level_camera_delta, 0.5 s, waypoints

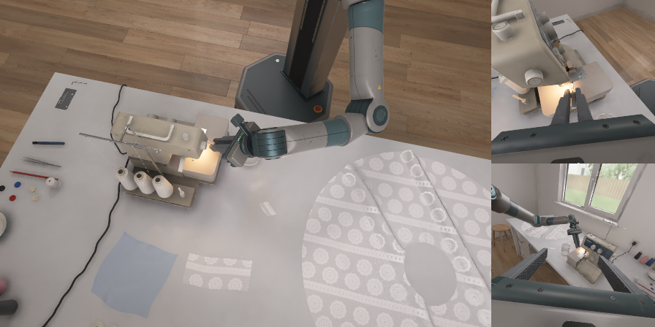R -219 612 880, 40 34 -85, -90 -5 -44, 128. L -79 892 432, -60 73 33, 48 -1 88, 14. Camera 1023, 2 92 38, 100 -2 0

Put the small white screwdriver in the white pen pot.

R500500500500500500500 L551480505503443461486
